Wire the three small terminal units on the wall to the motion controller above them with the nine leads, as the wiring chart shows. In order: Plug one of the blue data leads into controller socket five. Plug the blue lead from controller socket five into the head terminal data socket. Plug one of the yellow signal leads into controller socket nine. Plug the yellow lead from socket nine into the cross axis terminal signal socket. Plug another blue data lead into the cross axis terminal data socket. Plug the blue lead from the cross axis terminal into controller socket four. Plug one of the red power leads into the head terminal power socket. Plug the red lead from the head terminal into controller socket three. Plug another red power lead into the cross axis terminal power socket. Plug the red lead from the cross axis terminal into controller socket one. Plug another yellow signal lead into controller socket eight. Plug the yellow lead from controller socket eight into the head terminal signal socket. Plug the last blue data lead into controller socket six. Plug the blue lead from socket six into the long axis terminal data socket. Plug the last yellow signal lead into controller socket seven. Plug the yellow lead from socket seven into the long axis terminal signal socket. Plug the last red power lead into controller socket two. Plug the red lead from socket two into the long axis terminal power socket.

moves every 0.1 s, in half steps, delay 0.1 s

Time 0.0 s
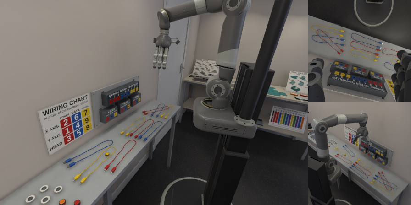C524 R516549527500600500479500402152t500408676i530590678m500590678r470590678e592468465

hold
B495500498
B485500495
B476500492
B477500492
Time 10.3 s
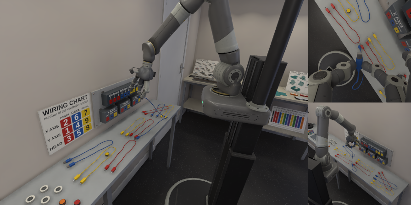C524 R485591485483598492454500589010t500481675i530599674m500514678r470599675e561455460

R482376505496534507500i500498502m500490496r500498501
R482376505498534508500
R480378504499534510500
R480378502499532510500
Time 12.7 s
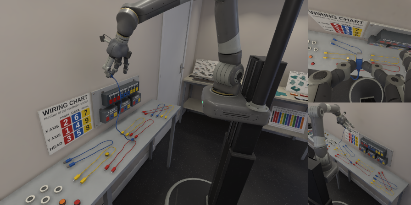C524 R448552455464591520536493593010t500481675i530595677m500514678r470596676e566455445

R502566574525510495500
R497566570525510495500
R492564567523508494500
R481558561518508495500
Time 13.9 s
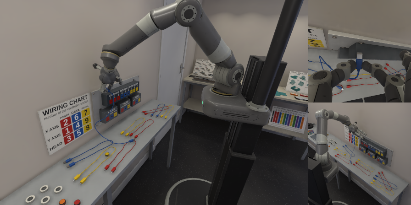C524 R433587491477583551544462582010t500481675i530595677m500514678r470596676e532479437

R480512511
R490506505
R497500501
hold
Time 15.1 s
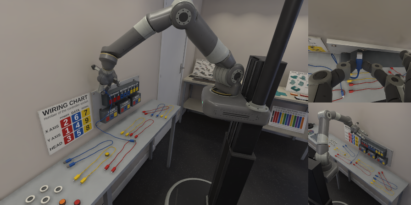C524 R428590494473584547545468583010t500481675i530595677m500514678r470595676e528482440

R503506505485500508500
R500504506485500508500t500505498m500493497
R503506505486500506500
R502504507487498507500
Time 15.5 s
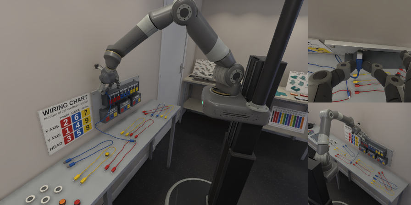C524 R428592495468587537547480586011t500481675i530595677m500515678r470595676e530478447

R501506504
R499506502
R496506501503500497500
R494506500508500494500
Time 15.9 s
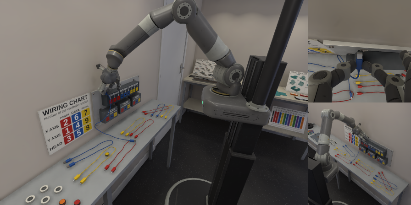C524 R428593496466588534546484587011t500481675i530595677m500515678r470595676e530477451

R494506500513500493500
R494508500516500495500
R496508501519500500500
R498508499521498507500
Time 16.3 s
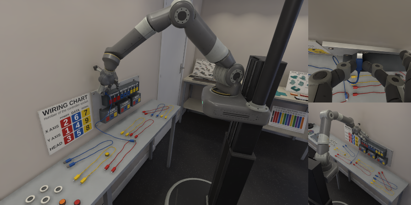C524 R426594496470585542545474585010t500481675i530595677m500515678r470595676e528481445

R503508499522492515500
R504510501524490524500e515522412
R504510501521488527500e514542395
R504512501519488527500e515566379
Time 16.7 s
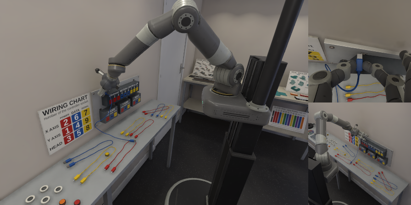C524 R426595496459575552545467583010t500482675i530595677m500515678r470595676e529485431

R504508499519490525500e516592369
R504508501518490524500e516618369
R502508501517488526500e518636382
R501508503517488526500e520644402
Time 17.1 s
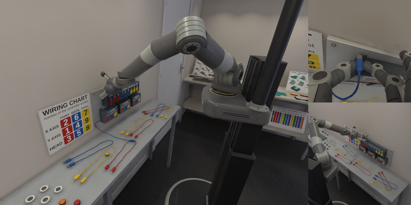C524 R427596496441558556544464582011t500482675i530595677m500515678r470595676e532502405

R501506503518488529500e523650419
R501508503516488528500
R501506504516488528500e524650455
R499504504512492521500
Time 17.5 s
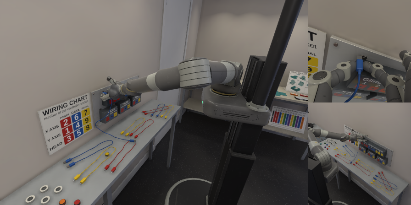C524 R427597496425536556544463582011t500482675i530595677m500515678r470595676e536531388

hold
R499502502501498503500
hold
hold
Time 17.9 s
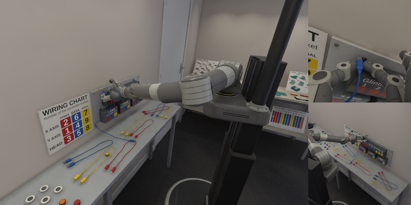C524 R427597496422529555544463582011t500482675i530595677m500515678r470595676e539545384

R508494496e506484495
R521486492t500511496i500505497m500481492r500505497e511462493
R542482492497500501500t500521491i500507496m500466482r500507497e518444489
R562482496495500503500t500529486i500504498m500456473r500504498e522444490
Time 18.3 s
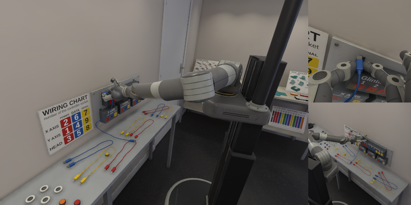C524 R430595495421529555544463582010t500482675i530597676m500515677r470597675e540541384

R580494512491502503500t500529485i500499500r500499500e519450493
R593508531487502502500i500496502m500457473r500496502e501440511
R596518547484500503500r500496502e475438532
R592524560484500505500i500497501e452438554
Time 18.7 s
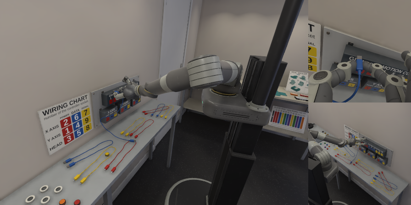C524 R449595498421531553545471584008t500483675i530597675m500514677r470598675e543528383

R579532571484500505500e429458572
R565538581484500505500e416490583
R549542591484500505500e408514595
R535544590484500503500e412526607
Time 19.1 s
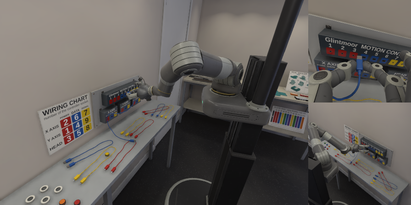C524 R466602514420533550547483587008t500483675i530595676m500514677r470596676e529521397

R512544577487500502500e426506609
R490540558491500501500e444484606
R480528536e467482578
R482516517e486490540
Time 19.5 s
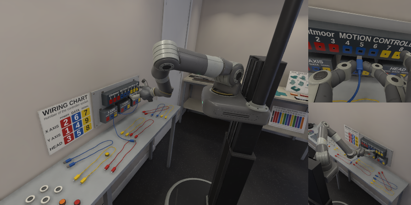C524 R467611528419535547547491588008t500483675i530595676m500514677r470596676e513523421

R490506505e495494515
hold
hold
hold
hold
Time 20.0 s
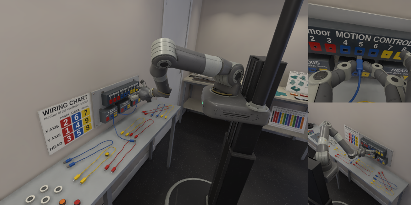C524 R465613531419536547547491588008t500483675i530595676m500514677r470596676e511521426

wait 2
R497500501498502499500
R492500504e500486508
R490500505497502497500e500480515
R492500506e501478517
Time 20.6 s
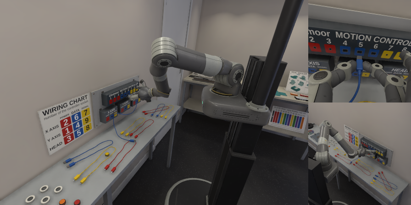C524 R464613531420536547548491587008t500483675i530595676m500514677r470596676e511520427

R492500506497502497500e502478515
R490500505497502495500e502480513
R490500505497502495500e502480513
R490500505497502497500e502482515
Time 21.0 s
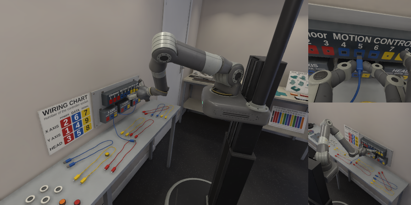C524 R462613532421539548549492587008t500483675i530595676m500514677r470596676e511515430

R492500506e501482517
R490500505498500499500e500482521
R488500505e500484521
R490500505e499488516
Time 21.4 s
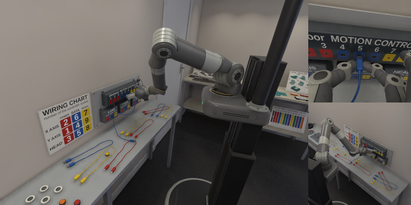C524 R460613534422541548550493587008t500483675i530595676m500514677r470596676e512512434

R490498505e500494508
R487498507
R485500508
R485500508
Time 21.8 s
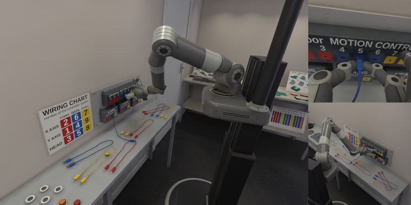C524 R458613534422542548549493587008t500483674i530595676m500514677r470596676e512510437

R482500509
R482500509500500500500
hold
hold
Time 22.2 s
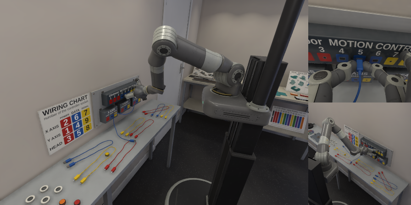C524 R457613535423542548550493586008t500483674i530596675m500514677r470596676e512510437

hold
R492500506
R497498503
R499498502
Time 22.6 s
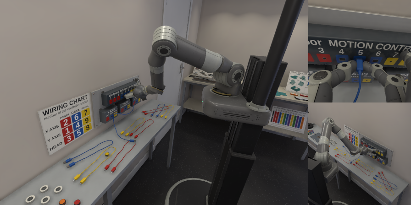C524 R457613535423542549551493586008t500483674i530596675m500514677r470596676e512510437

R500498500t500521490i500499501m500466481r500499500
R501498503t500507497m500487495
R503500503t500499500i500500499m500501500r500501500
R513500498494502498500t500498500i500500499m500502500r500501500e505478516
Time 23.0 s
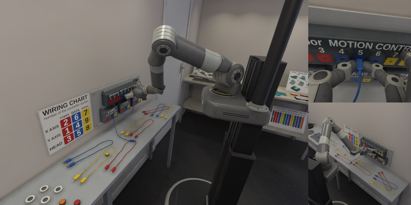C524 R457613535423542548550493586008t500483674i530596675m500514677r470595676e512510437

R523498493488504498500e512454529
R526498489488504498500i500501500e513456525
R522498490490504497500i500502500m500501500r500502499
R513500493
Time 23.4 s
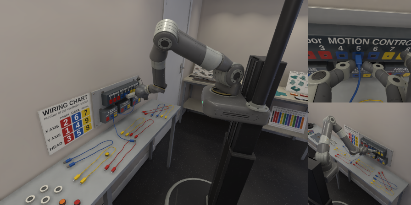C524 R461613533424545547552499585014t500480675i530596675m500516677r470596676e514503441

Ri500508497m500502500r500508496
Rt500499500i500515492m500502500r500517490
Rt500501501i500526483m500497500r500526482
Rt500502501
